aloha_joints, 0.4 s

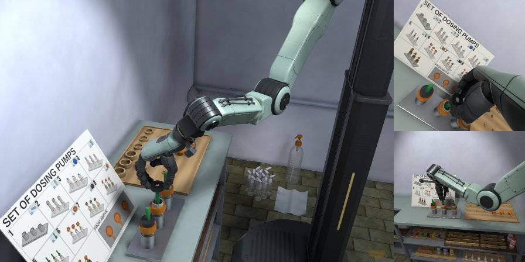R joints -59 36 71 -32 -89 58, 512 535 167, 0 0 -100, 100 -6 0, 31, tips 20 29 149, 31 79 150, 8 79 150, -13 51 67. Torso joints 742. Camera 267 1446 883, 13 -86 -50, -98 -17 4
[-1.037, 0.631, 1.243, -0.566, -1.549, 1.014, 0.27, 0.020, 0.029, 0.149, 0.031, 0.079, 0.150, 0.008, 0.079, 0.150, -0.013, 0.051, 0.067, 0.742]

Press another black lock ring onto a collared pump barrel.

[-1.039, 0.629, 1.179, -0.573, -1.505, 1.043, 0.14, 0.021, 0.044, 0.145, 0.030, 0.072, 0.148, 0.008, 0.071, 0.147, -0.013, 0.050, 0.067, 0.742]
